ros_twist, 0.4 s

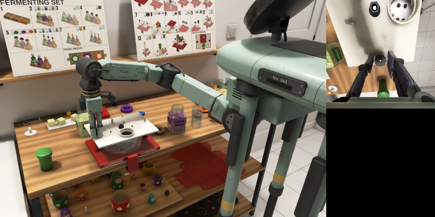R 519 465 113, 0 0 -100, -100 9 0, 36. Base. Camera -340 696 632, 76 -47 -44, -52 -86 3

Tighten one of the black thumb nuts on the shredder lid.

twist: {linear: {x: 0.000, y: 0.000, z: 0.000}, angular: {x: 0.00, y: 0.00, z: -0.49}}
gripper: {position: 0.000}
cmd_vel: {linear: {x: 0.000, y: 0.000}, angular: {z: 0.000}}
